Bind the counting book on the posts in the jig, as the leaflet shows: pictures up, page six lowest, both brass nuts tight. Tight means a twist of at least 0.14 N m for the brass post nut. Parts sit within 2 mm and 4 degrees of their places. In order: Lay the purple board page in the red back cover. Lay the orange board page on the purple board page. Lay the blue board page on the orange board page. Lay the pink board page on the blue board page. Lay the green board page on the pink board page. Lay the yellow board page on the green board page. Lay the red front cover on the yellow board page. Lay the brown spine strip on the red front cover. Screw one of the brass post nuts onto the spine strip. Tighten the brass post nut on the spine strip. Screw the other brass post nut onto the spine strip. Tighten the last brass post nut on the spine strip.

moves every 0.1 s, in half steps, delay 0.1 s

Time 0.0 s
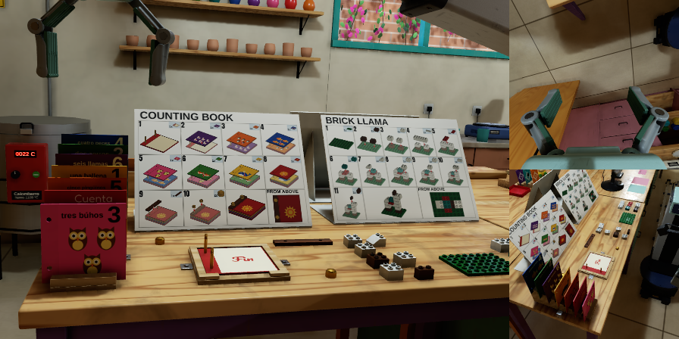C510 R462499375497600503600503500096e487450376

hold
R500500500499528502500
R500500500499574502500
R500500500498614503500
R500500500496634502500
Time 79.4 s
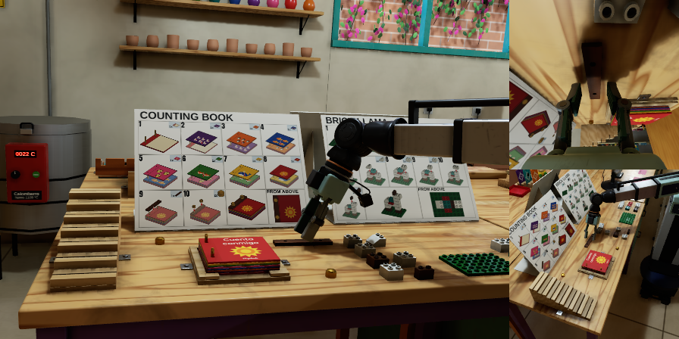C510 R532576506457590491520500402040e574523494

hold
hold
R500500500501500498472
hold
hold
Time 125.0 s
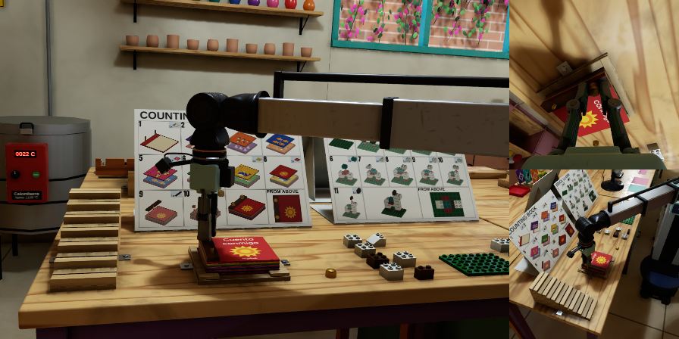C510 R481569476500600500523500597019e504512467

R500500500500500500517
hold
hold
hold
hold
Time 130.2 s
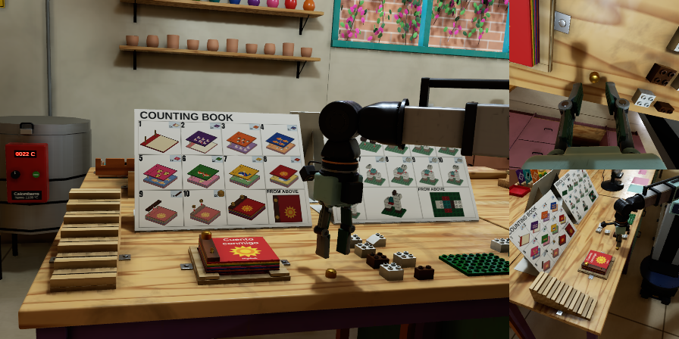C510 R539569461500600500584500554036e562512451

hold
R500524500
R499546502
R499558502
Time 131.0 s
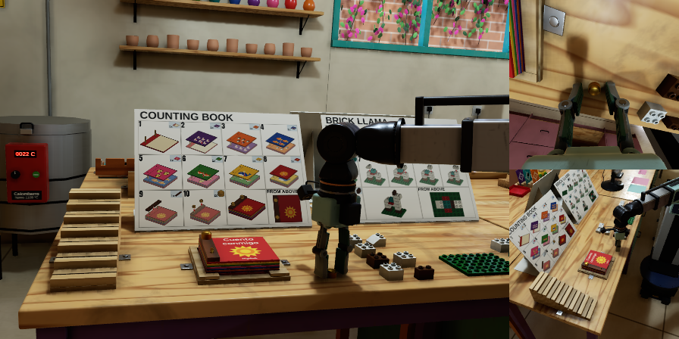C510 R539579462500600500584500554036e562519451

hold
hold
R500500500
R500500500500500500473
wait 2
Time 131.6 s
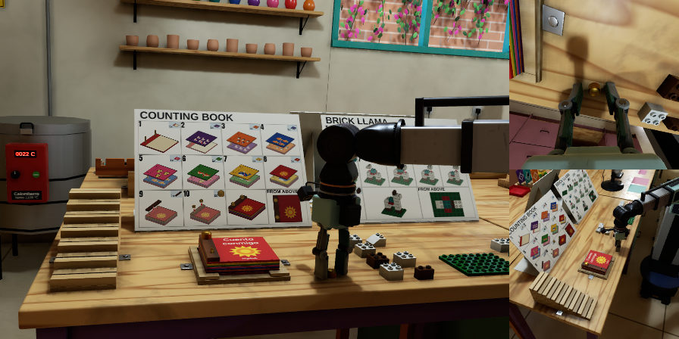C510 R539579462500600500584500554036e562520451

hold
hold
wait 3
R500470500
R500440500
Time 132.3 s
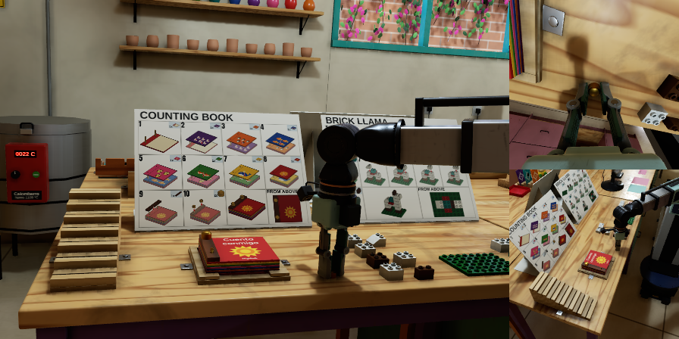C510 R539579462500600500584500554019e562520451

R493410500500498500500
R479404498500494500500
R444422494500484500500
R407450491500474500500
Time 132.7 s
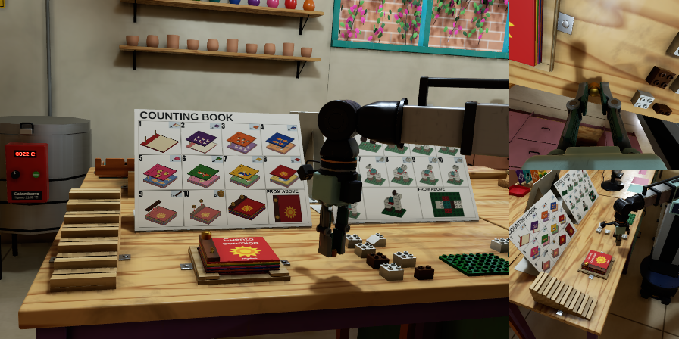C510 R538566462500600500583500555019e561510451

R380476490500466500500
R368492489500462500500
R366498488500462500500
R365500487500462500500
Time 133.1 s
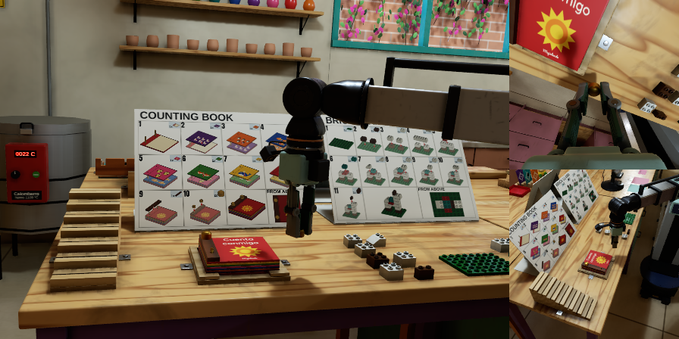C510 R520560460500600500572500569019e543504451

R365500487499462502500
R368500489499462502500
R387500490499468502500
R409500492500474500500
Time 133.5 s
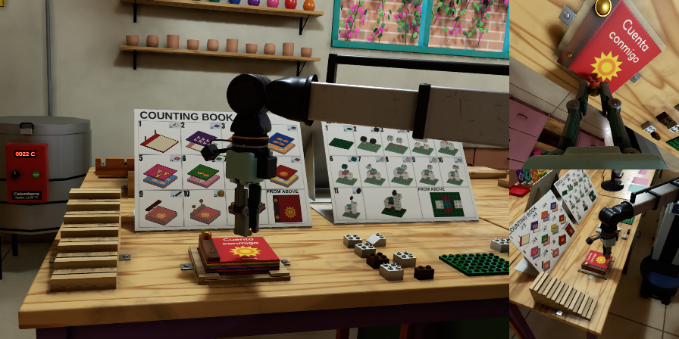C510 R497560458500600500555500584019e521504450

R446500495500484500500
hold
hold
hold
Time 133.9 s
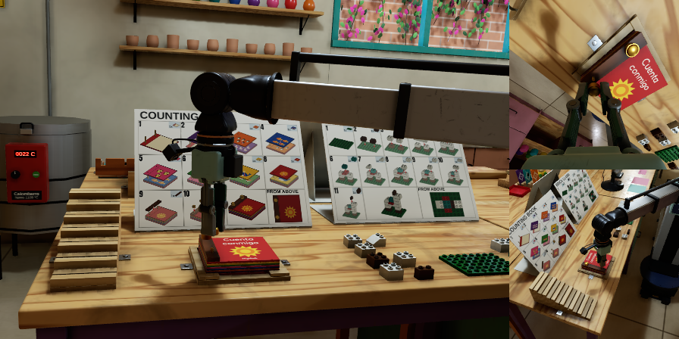C510 R485560457501600500544500590019e509504450

R500512500
R500524500
R500532500
R502530501
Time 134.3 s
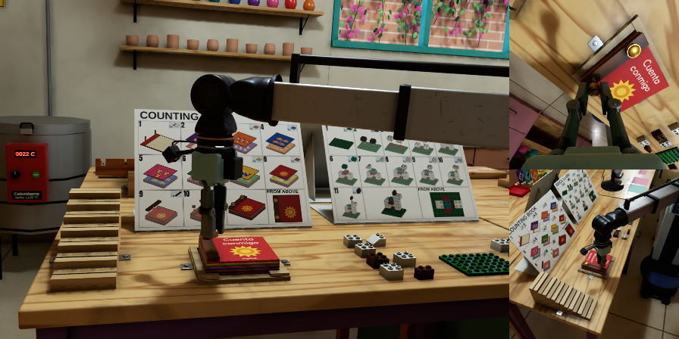C510 R485561457500600500544500590019e509505450

R502524501
R500518500
R500514500
R500510500
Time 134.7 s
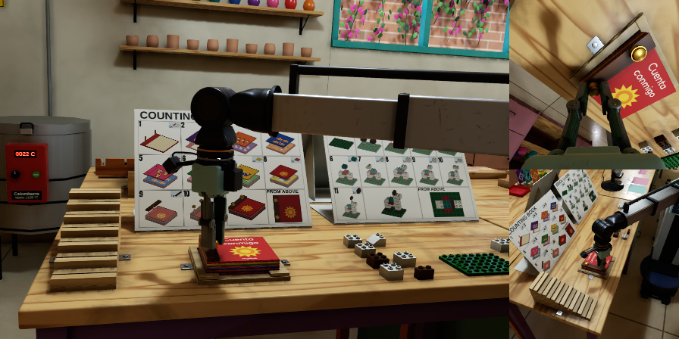C510 R485566457500600500544500590019e509509450

R500508500
hold
hold
R500502500500544500500
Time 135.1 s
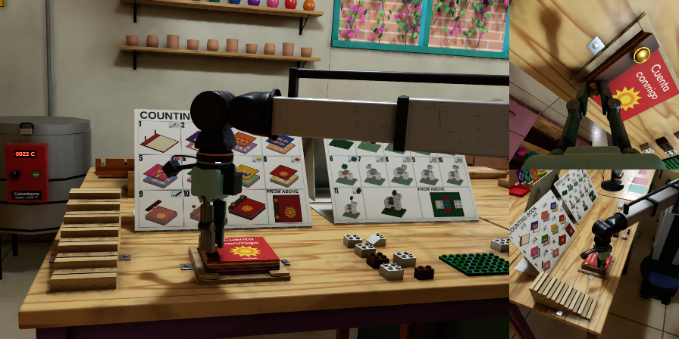C510 R485567457500600500544500590019e509510450

R502502501500588500500
R502502501500624500500
R500502500500632500500
R500502500500634500500
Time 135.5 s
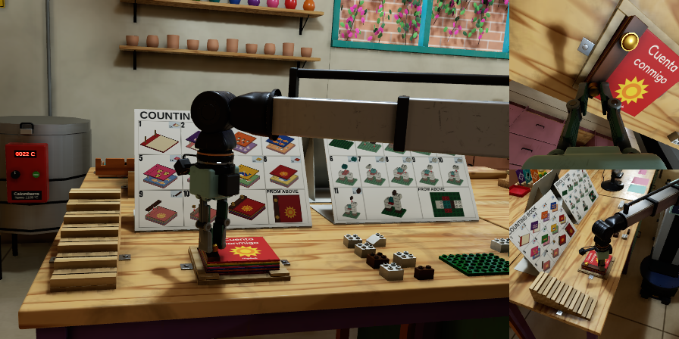C510 R485567457500600500575500566019e509510450

R500502500500634500500
R500502500500634500500
R500502500500634500500
R500502500500634500500
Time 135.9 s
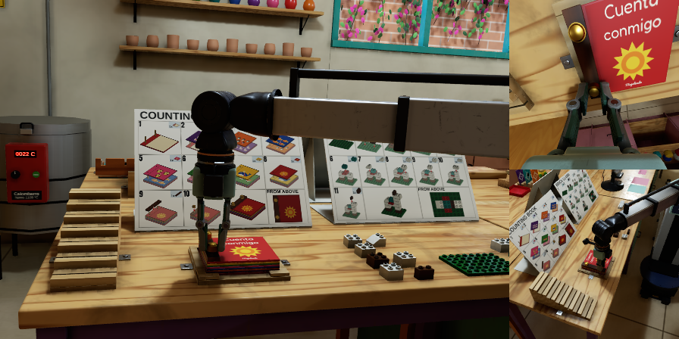C510 R485567457500600500600500492019e509510450

R500502500500634500500
R500502500500634500500
R500502500500634500500
R500502500500634500500
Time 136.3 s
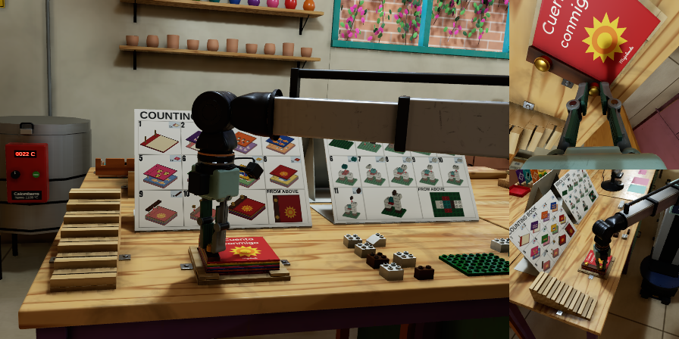C510 R485567457499600500564500423019e509510450

R500502500500634500500
R500502500500634500500
R500502500500636500500
R500502500500636500500
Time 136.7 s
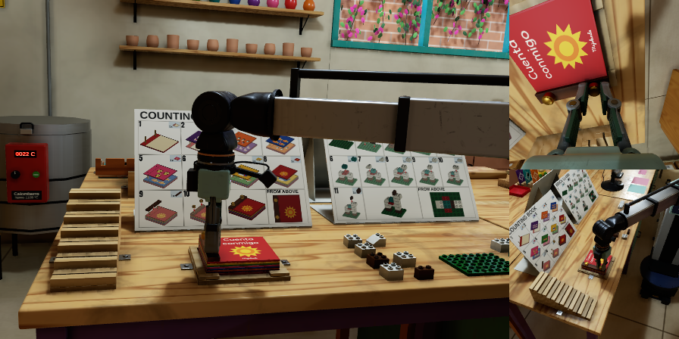C510 R485567457499600500489500401019e509510449

R500502500500634500500
R500502500500634500500
R500502500500634500500
R500502500500634500500
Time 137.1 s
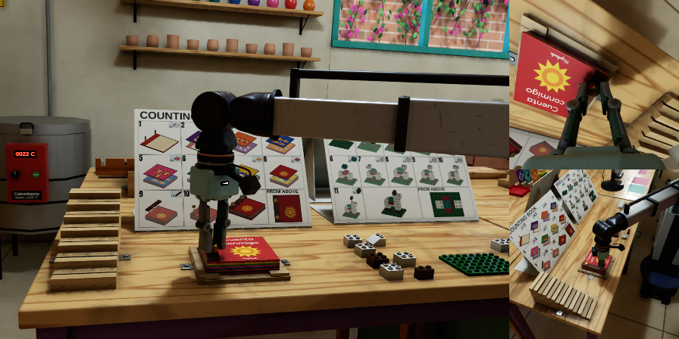C510 R485567457500600501421500438019e509510449

R502502501500634500500
R502502501500634500500
R502502501500634500500
R502502501500634500500
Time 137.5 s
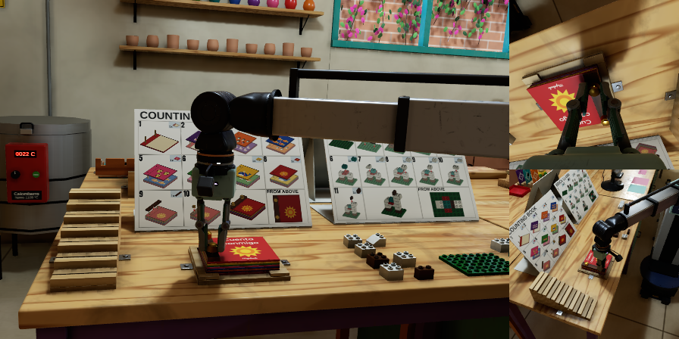C510 R485567457500600501401500513019e509510449

R500502500500634500500
R500502500500634500500
R502502501500634500500
R502502501500634500500
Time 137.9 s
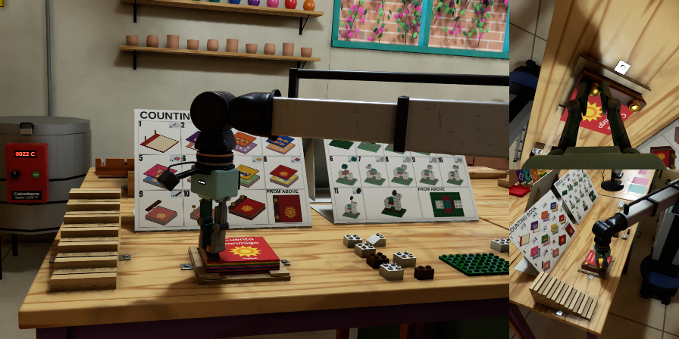C510 R485567457500600500440500580019e509510449

R502502501500628500500
R502502501500590500500
R500502500500548500500
hold
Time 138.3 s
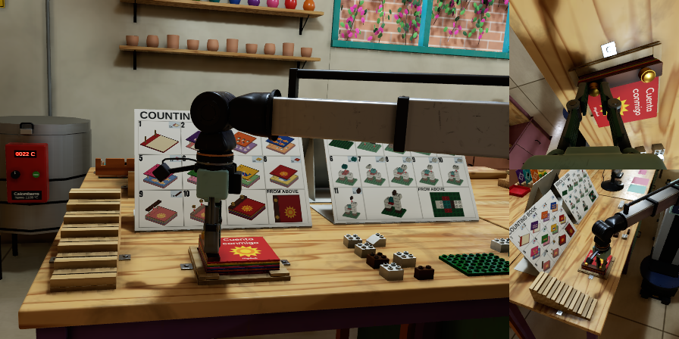C510 R485567457500600500510500600019e509510450

hold
hold
R502502501500498500510
R502502501500498500508
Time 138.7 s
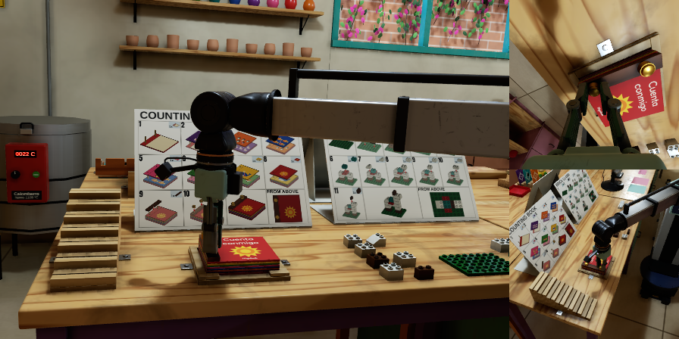C510 R485567457500600500517500599019e509511450

hold
hold
R498500499500492500500
R498500499500456500500
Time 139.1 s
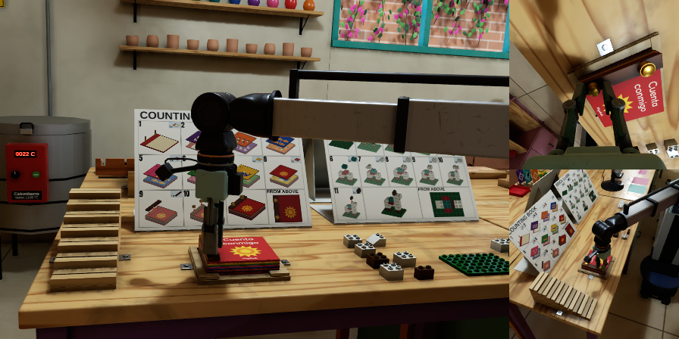C510 R485568457500600500516500599027e509511450

R500500500500414500500
R500500500500382500500
R500500500500368500500
R500500500500366500500
